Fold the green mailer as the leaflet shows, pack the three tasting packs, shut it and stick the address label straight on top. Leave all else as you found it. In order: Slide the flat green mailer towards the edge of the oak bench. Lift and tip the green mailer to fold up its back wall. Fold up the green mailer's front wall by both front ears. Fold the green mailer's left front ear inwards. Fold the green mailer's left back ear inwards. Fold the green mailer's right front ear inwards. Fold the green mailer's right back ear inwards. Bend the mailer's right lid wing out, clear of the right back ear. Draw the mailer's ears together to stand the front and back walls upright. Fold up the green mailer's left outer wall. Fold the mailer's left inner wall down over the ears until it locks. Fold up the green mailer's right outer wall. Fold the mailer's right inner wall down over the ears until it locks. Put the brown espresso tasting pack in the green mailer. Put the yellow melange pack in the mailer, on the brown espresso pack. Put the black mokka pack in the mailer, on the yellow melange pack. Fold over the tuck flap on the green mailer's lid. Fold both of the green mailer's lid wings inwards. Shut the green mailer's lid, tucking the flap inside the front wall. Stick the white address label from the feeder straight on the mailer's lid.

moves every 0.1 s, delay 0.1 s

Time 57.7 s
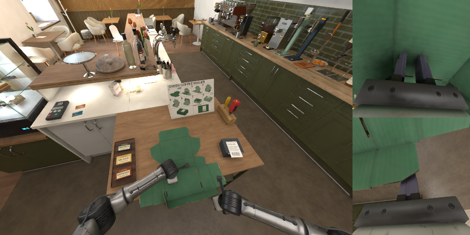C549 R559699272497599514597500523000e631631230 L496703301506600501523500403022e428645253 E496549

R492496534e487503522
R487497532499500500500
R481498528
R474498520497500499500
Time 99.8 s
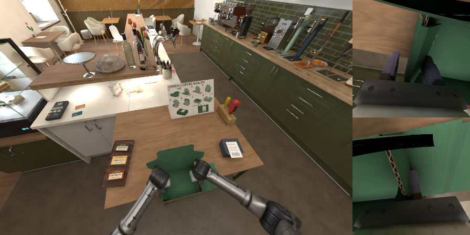C549 R533702299500600501597500523003e598647249 L480696287494600499597506524044e437662221 E496549

L496507497
L495505497499499501472
hold
L497502498499500501500
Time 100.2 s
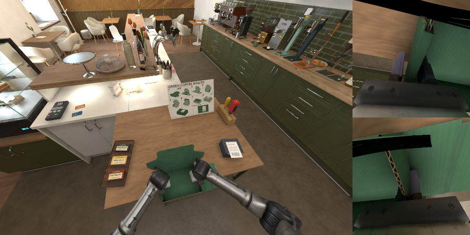C549 R534702299500600501597500523003e598647249 L480699287494600499597506524028e437662220 E496549

L497502498
hold
hold
hold
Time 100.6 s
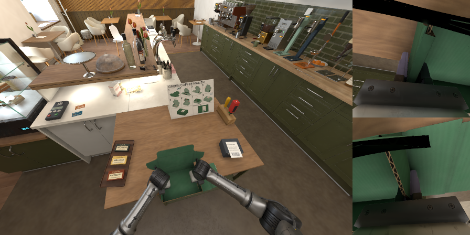C549 R533702299500600501597500523003e598647249 L480699287494600498597506523014e437662220 E496549

hold
hold
hold
R499500499500500500500
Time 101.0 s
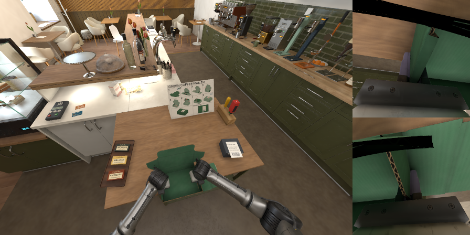C549 R534702299499600501597501523003e598647249 L480699287498600499597503522009e436663220 E496549

hold
hold
hold
R500500499500500500512 L497504499499498505508
L497506498
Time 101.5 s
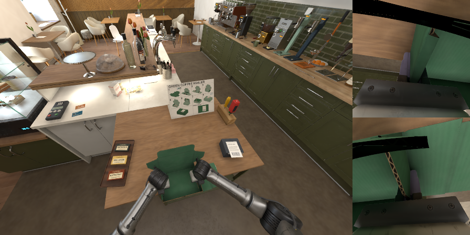C549 R533702299499600501597501523003e598647249 L480699287498600499597502522009e436662220 E496549

L497510497
L496513496
R500501500 L496517495
L497518494499499504508
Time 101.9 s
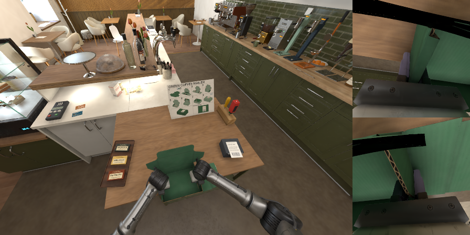C549 R534702299499600501597501523015e598647248 L480700287497600499597503523010e436663219 E496549

L497518493
L497518493
hold
hold
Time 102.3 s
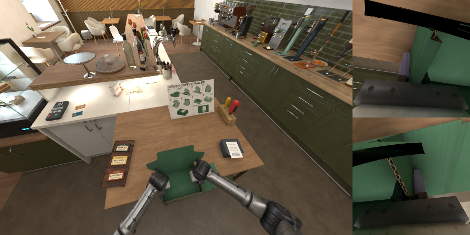C548 R533702299499600501597501523015e598647248 L480701286496600499597504523011e436663219 E496549

hold
hold
hold
hold
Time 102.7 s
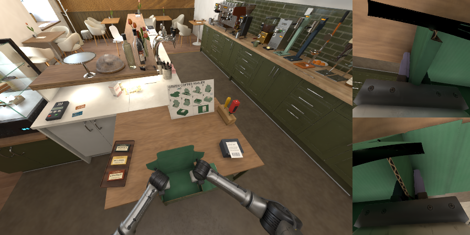C548 R533702299499600501597501523015e598647248 L480701286496600499597504523010e436663219 E496549

R500500497
R500500496499499499500
hold
hold
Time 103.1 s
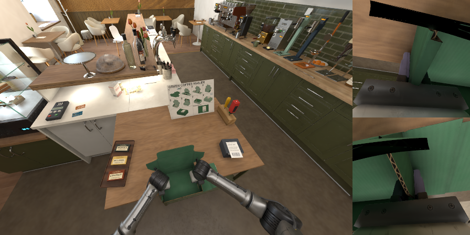C548 R533702299500600501597500523015e598647249 L480701286496600499597504523010e436663219 E496549

R500501497
hold
R500501497500500500505 L497516493499499503490
L497514494499499501500
L498511495500499499500
R500498498 L499509496500499498500
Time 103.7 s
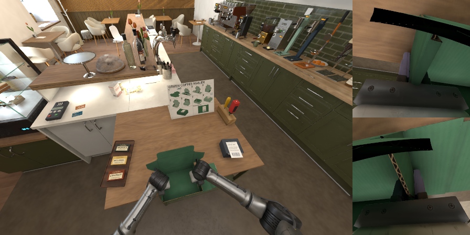C548 R533702299500600501597500524019e598647249 L480701286497600499597504523010e436663219 E496549

R500493499 L499507497500500497500
R500480501 L499506497
R501468503499500500480
R506460501
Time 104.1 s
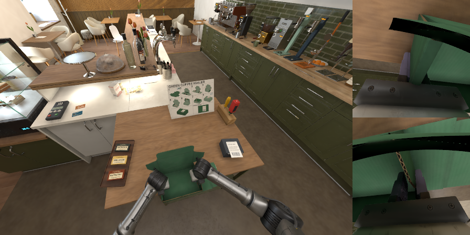C549 R533695299500600501597500523020e599646250 L480701287500600500597500523009e436663218 E496549

R514461497
R530479493
R540501489
R531522490
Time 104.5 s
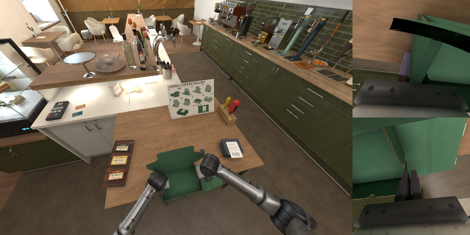C549 R542683298500600500597500523000e606641250 L480701286500600500597500523009e436663218 E496549

R511532494
R496532496
R488526495
R480515494
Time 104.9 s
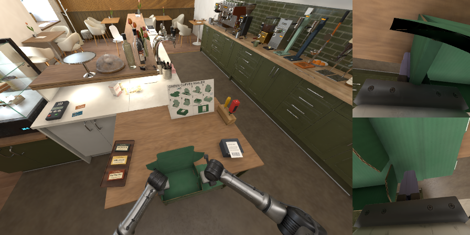C549 R546695295500600500597500524000e610642244 L480701287500600500597500523009e436663218 E496549

R475505493
R474501492
R474501492
R474501489
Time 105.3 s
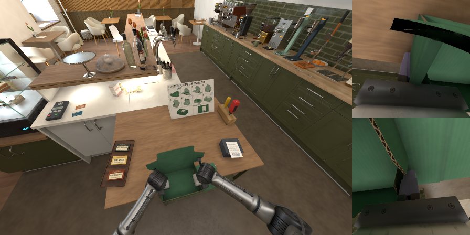C549 R537698293500600500597500523000e603646245 L480701287500600500597500523009e436663218 E496549

R477501487
R482501486e491504500
R487501487
R492501490
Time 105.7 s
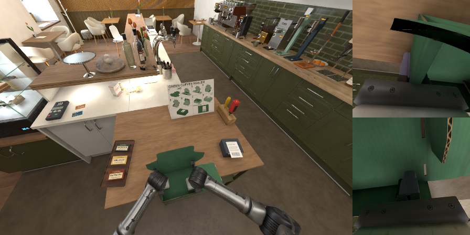C549 R527698288500600500597500524000e597649245 L480701287500600500597500523009e436663218 E496549

R494500493500500500500
R497492497
R500482500
R501467503
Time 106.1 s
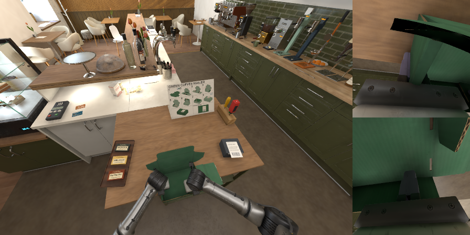C549 R525695286500600500597500524000e596650245 L480701287500600500597500523009e436663218 E496549

R505458504501500500540
R521467507506500501540
R539483509510500502540
R550494509512500503540
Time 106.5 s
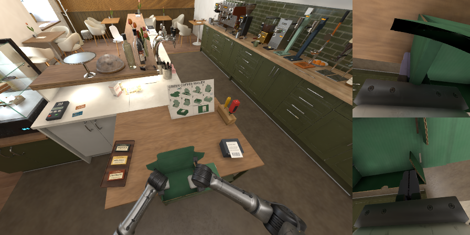C549 R531681289499600507597500524005e600646247 L480701287500600500597500523009e436663218 E496549

R552498510513500504540
R552501508515500504540
R548504505516500504539
R540511497517500504500
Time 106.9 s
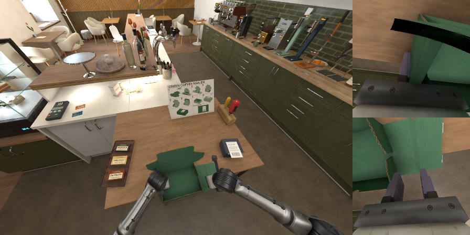C549 R550680293494597524597500523036e622637236 L480701286500600500597500523009e436663218 E496549

R530517490518500504500e530481463
R520522483519500504500
R514525481519500505500
R510528480518500505500
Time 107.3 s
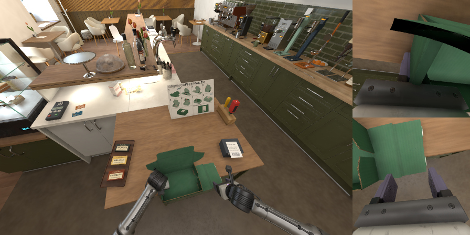C549 R565688289487584552597500524066e635629220 L480701287500600500597500523009e436663218 E496549

R508529482518500504500
R504532487518501504500
R500536493518501505500
R497537500518500505500
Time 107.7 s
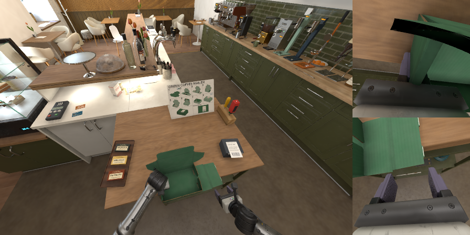C549 R568701283482566573597500524066e633634202 L480701287500600500597500523009e436663218 E496549

R495536507516500504500e449539462
R494526515510501502500e459530486
R493514523e477518510
R495505523 L499506498
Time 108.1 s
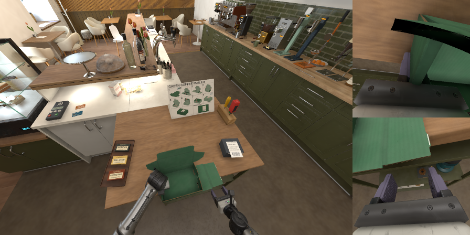C549 R566713287479550584597500524066e615648189 L480701287500600500597500523009e436663218 E496549

R496503514500500500500
R498502505
hold
hold
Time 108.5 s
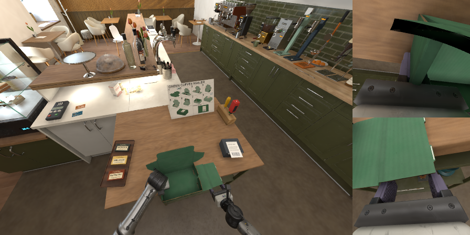C549 R564714293479549584597500524066e612651194 L480701287500600500597500523009e436663218 E496549

hold
hold
hold
R500500500
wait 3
R499494500
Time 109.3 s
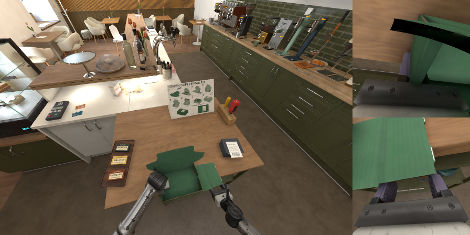C549 R564714293479550584597500524066e612651194 L480701286500600500597500523009e436663218 E496549

R498486500
R495476500
R490469499
R483468497
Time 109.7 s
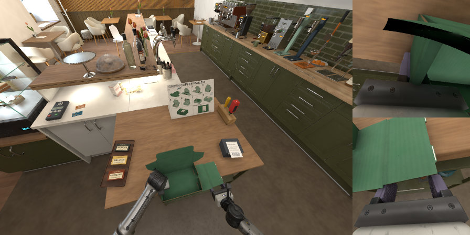C549 R563710293480550584597500524066e616649196 L480701287500600500597500523009e436663218 E496549

R476471495e507496509
R470476494499500500500e499501509
R469479494497500500500e494505510
R478475498493500499500e502499519
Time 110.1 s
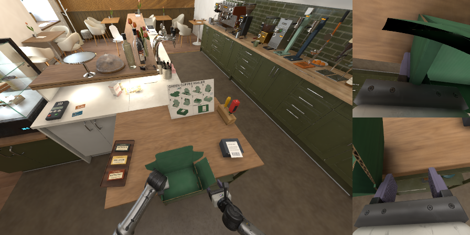C549 R554696291480550584597499524066e619646199 L480701287501600500597499524009e436663218 E496549

R490469503489500497500e512491530
R497469507485500497500
R496473508482500496500
R496478510481500496500
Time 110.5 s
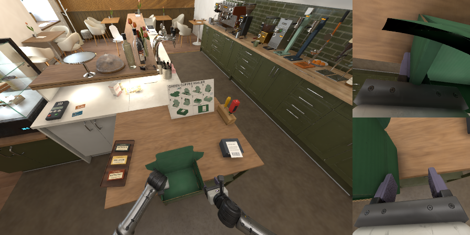C549 R548686292482561577597499524066e622644210 L480701287501600500597499523009e436663218 E496549

R495481511481500496500
R494485512481500495500
R492489512480500495500
R489494510480500496500
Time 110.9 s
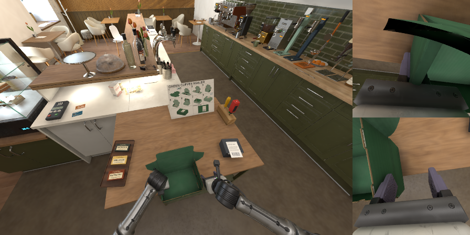C549 R546676297487583555597500524066e621642227 L480701287500600500597500523009e436663218 E496549

R486497507481500496500
R482501504481500495500
R480504503481501495500
R478510501482501496500
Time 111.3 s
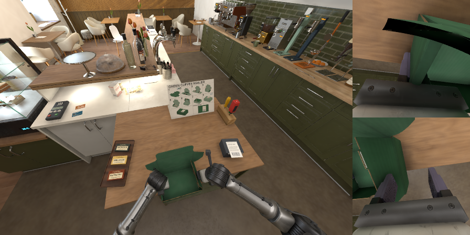C549 R540674300493596528597500525066e610644242 L480701287500600500597500524009e436663218 E496549

R478516499483501496500
R481526498486501497500
R487533498491501498462
R498534499497501496500
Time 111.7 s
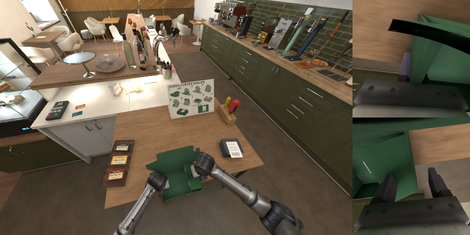C549 R532681300499600504597500524066e597646250 L480701286500600500597500524009e436663218 E496549

R506530500501500495500
R508527501501500496500
R507524500501500496500
R505518500
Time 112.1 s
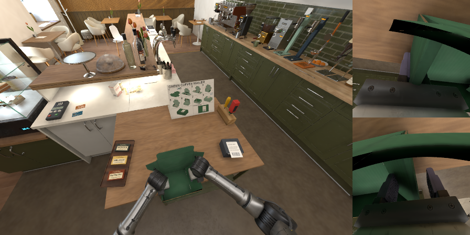C549 R532694300504600501597495524055e594648248 L480701287500600500597500524009e436663218 E496549

R502511499
R505507500500501499462
R508507500
hold
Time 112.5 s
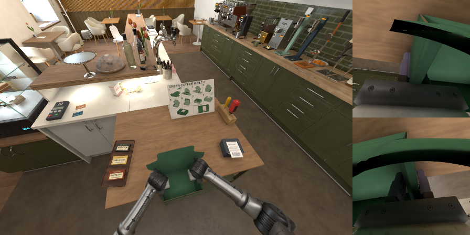C549 R532698300504600502597495524026e593649248 L480701287500600500597500524009e436663218 E496549

hold
hold
hold
L500500498500500500500
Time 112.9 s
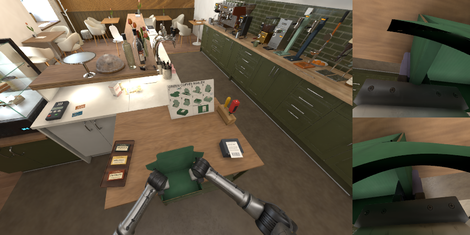C548 R533698300502600501597498524009e595649247 L480701287500600500597500524009e436663218 E496549

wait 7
R502509498501500495508 L500500499500500500510
R502511497 L500500499500500500506
R503515496
R503520495 L500501498
R503524494 L499505497
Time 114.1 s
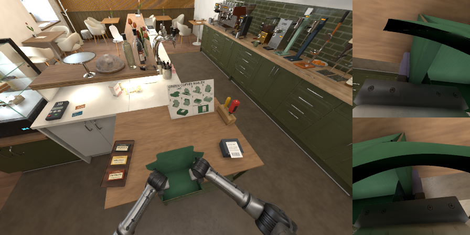C548 R533698300502600501597498524009e594649247 L480701287500600500597500524015e436663218 E496549

R503527493 L498511496
R504528493500501495508 L498512495
R503519494500500496508 L498514494
hold
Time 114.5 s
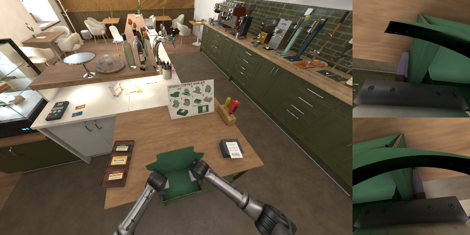C548 R533701300503600502597496524011e594650246 L480701287501600500597499524015e436663217 E496549

L498514494499500501500
hold
hold
hold
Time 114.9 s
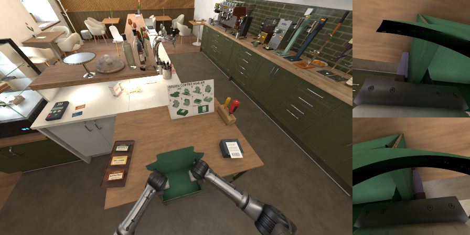C548 R533701300504600502597496524010e594650246 L480701287501600501597499524015e436663217 E496549

R502512494499500498490 L498509495499500501529
R501507496499500500500 L498505496
R500502497499500502500 L499501497
R499497498499500503500 L499496499
R499497499 L499489499
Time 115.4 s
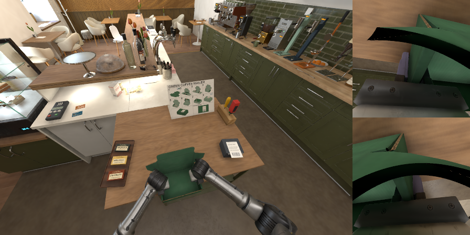C548 R533701300502600501597498524010e594650246 L480700287500600500597500524015e436663218 E496549

R500497501500500501500 L500480501
L500468502
L498458499500500500460
L489459495e487496509
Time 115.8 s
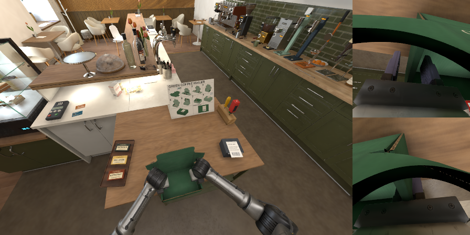C549 R533700300500600501597500524009e595649246 L480694287500600500597500524043e436662220 E496549

L478465492e454487518
L464478487e431479515
R498500502 L453490484e426475503
R498501504 L450499486499501500500e429471496
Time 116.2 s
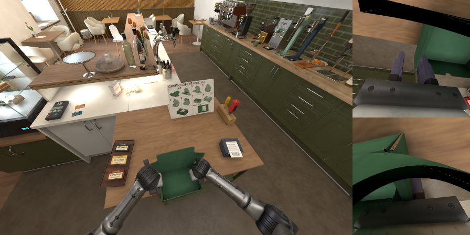C549 R533700300500600501597500524009e595649246 L473677284500600501597500524029e419657226 E496549

R498501509 L449502493499502499500e432465497
R496500519 L447504502499503499500e441464496
R494500527 L447507507499503500500e456470491
R494500531 L449508510500503500500e467476488
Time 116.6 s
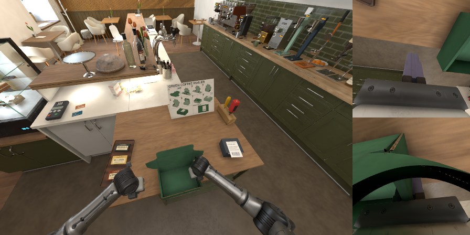C549 R532700304500600500597500524009e592649249 L449676280500600500598500521000e391643224 E496549

R495500532 L450509510500503500500
R494500532 L449509510500504500500
R493499531 L449508511500504500500
R494499530 L450508511500504500500
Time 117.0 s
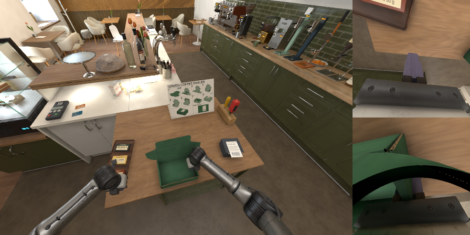C549 R530700316500600500597500524009e584646258 L429679284500600499599500517000e378634219 E496549

R495500528 L451508511500503500500
R496500521 L450508510500503500500
R497500513500501500537 L450508511500504500500
R499500506 L450508511501504501500
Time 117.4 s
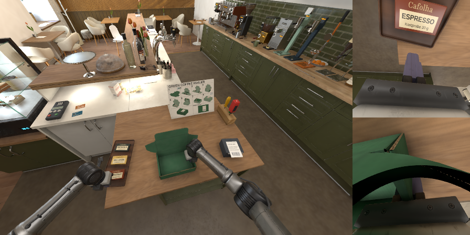C549 R527700330500600500597500524009e576642265 L405683289500600499599500510000e371626216 E496549

L452509511501503501500
L460517508500503500500
L471525506
L487530503500501500500
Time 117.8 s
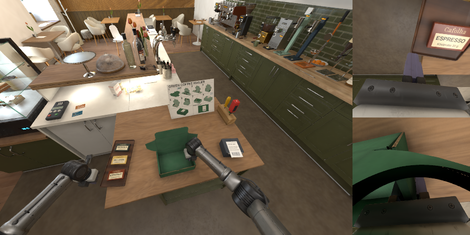C549 R527700331500600500597500523023e575641266 L384688294500600499600500505000e369623216 E496549

L498530501
L503524500
L502516500
L501508500
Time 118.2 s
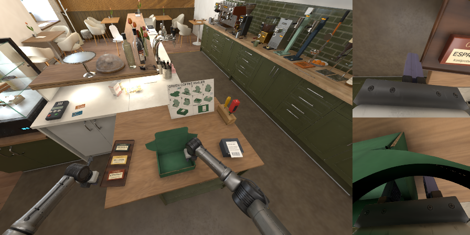C549 R527700331500600500597500523046e575641266 L381700295500600499600500504000e373628218 E496549

hold
hold
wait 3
R500500501
L500500501
